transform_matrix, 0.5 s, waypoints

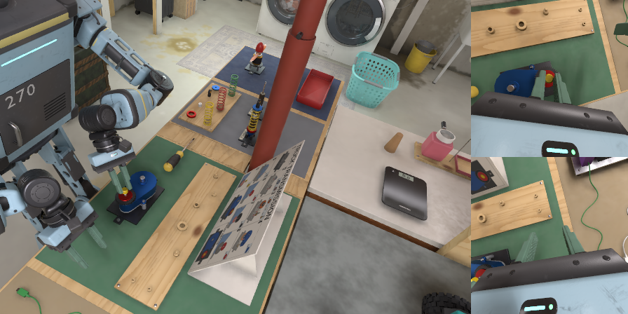R 491 -275 121, 51 -3 -86, -5 -100 0, 50. L 431 -74 119, 48 -24 -84, -44 -90 0, 17. Base. Camera 841 -521 884, -17 68 -71, 91 39 16
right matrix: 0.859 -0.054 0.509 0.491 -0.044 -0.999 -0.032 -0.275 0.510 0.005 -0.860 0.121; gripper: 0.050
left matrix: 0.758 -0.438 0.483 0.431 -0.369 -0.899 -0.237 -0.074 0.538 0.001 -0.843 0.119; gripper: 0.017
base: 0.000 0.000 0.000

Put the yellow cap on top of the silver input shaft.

right matrix: 0.859 -0.055 0.509 0.491 -0.044 -0.998 -0.032 -0.275 0.510 0.005 -0.860 0.121
left matrix: 0.758 -0.438 0.483 0.432 -0.369 -0.899 -0.237 -0.073 0.538 0.001 -0.843 0.106; gripper: 0.008
base: 0.000 0.000 -0.001
